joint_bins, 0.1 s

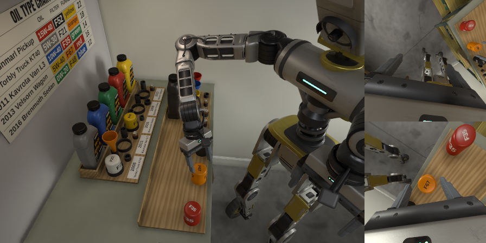R joints 76 51 -98 113 -93 59 -39, 374 -130 113, -5 34 -94, 99 14 0, 73. L joints 107 59 -82 124 -69 103 -112, 333 216 354, 0 0 -100, 0 -100 0, 110. Torso joints 482. Base. Camera 690 278 812, -36 -62 -69, -86 50 0

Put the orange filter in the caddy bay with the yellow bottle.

127 128 128 127 128 128 127 168 128 128 128 128 128 128 128 255 128 128 128 128
